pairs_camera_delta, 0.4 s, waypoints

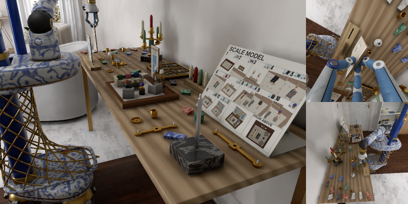R -425 -547 1780, 0 92 40, 92 -16 35, 1, tips 0 -11 146, 5 6 144, -5 6 143. Base. Camera 1231, 0 -92 -40

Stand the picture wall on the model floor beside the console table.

position x=+92 y=+36 z=-129 rotation rx=-0.2 ry=+0.0 rz=+0.1 grip=+13 thumb thumb_x=+0 thumb_y=+21 thumb_z=-14 index index_x=-21 index_y=-14 index_z=-17 middle middle_x=+20 middle_y=-14 middle_z=-17 | base forward=+0 left=+0 turn_left=+0.0
